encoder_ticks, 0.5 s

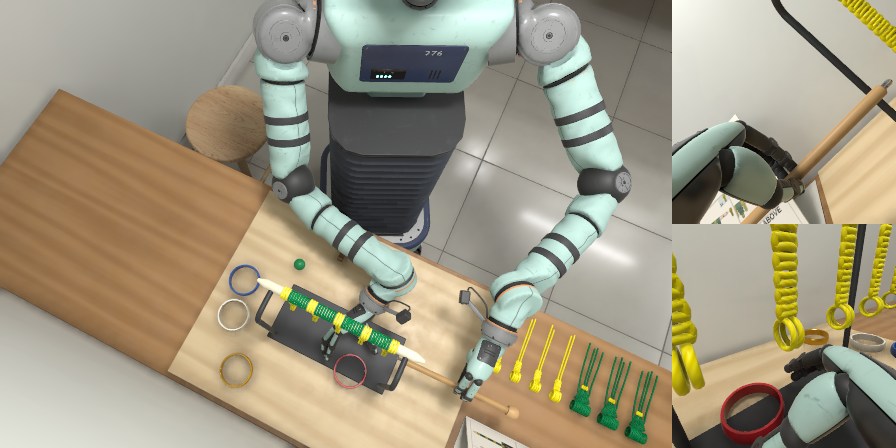R joints 47 8 -43 73 115 114 -73, 614 -102 851, 75 5 -66, 13 -99 6, 81, tips 13 -10 103, 18 89 104, 3 90 105. L joints 57 41 -51 83 26 -33 58, 675 106 936, 50 -23 -83, -76 34 -55, 7, tips 13 -31 104, 18 -50 106, 4 -51 105. Torso joints 252. Base. Camera 659 -131 1895, -30 -1 -95, -1 100 0
2584,2141,1563,2882,3359,3342,1214,81,13,-10,103,18,89,104,3,90,105,2695,2518,1466,2998,2345,1669,2712,7,13,-31,104,18,-50,106,4,-51,105,252,0,0,2048

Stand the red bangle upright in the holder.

2597,2136,1574,2848,3381,3298,1237,81,13,-11,103,18,90,104,3,89,105,2696,2519,1465,2998,2345,1669,2712,0,15,-46,99,17,-42,103,4,-46,103,252,0,0,2048
